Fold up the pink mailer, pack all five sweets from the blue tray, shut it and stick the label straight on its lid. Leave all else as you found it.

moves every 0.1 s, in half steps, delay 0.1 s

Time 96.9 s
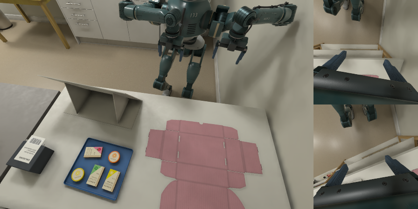C557 R516640421500600500593500462110e458596466 L587632405500600500592500462110e652592439

hold
E490500
E465501
E432502
E400503
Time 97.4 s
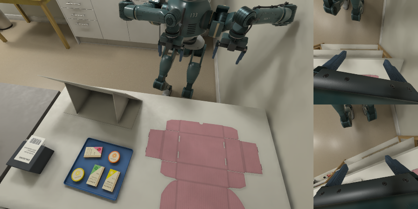C557 R516640421500600500593500462110e458596466 L587632405500600500592500462110e652592439

E381504
E381504
E400504
E433502
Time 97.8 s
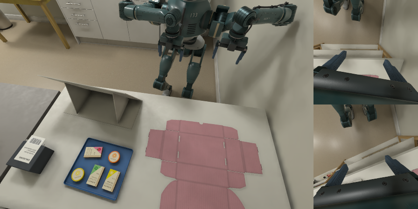C557 R516640421500600500593500462110e458596466 L587632405500600500592500462110e652592439

hold
hold
hold
hold
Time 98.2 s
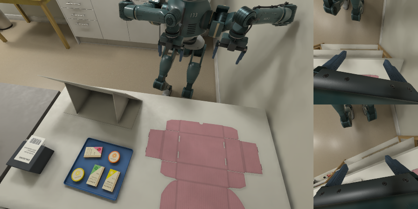C557 R516640421500600500593500462110e458596466 L587632405500600500592500462110e652592439

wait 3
E514507
E542521
E576537
E602550
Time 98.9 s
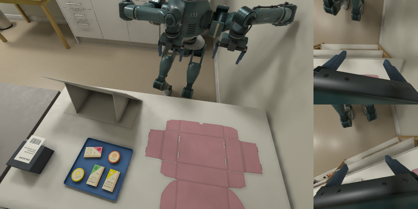C557 R516640421500600500593500462110e458596466 L587632405500600500592500462110e652592439

E608552
E593545
E561529
hold
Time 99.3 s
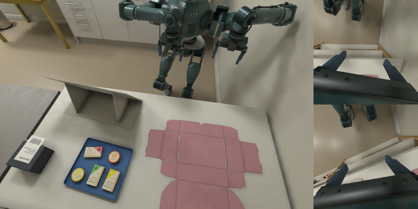C557 R516640421500600500593500462110e458596466 L587632405500600500592500462110e652592439

hold
hold
hold
hold
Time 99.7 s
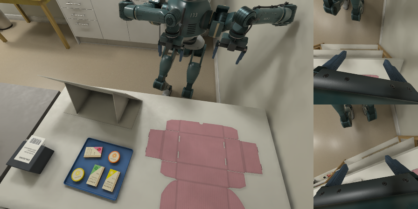C557 R516640421500600500593500462110e458596466 L587632405500600500592500462110e652592439

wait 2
R500490500e500490500 L500490500e500490500
R500474500e500474500 L500474500e500474500
R500456500e500458500 L500456500e500458500
R500448500e502452500 L500448500e498452500
R500448500e502452500 L500448500e498454500
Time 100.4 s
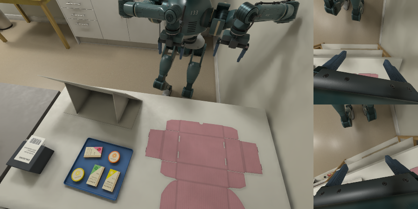C557 R516635421500600500593500462110e458591466 L587627405500600500592500462110e652587439

R500452500e502454500 L500452500e498456500
R500460500e500458500 L500460500e500458500
R500472500e498464498 L500472500e502462500
hold
